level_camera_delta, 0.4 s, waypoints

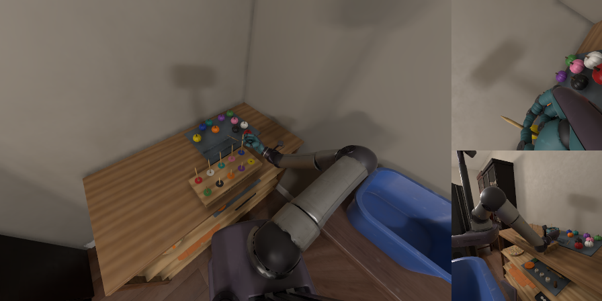R 87 601 579, -99 -17 -1, -1 1 100, 0, tips 18 38 106, 19 53 108, 7 44 64, -10 42 57, -22 42 52. Base. Head -8 50. Camera 760, 0 77 64, 100 0 0

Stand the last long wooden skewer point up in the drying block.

R502514498t501503499i501496497m500500501r500499500l500500500 B500500500
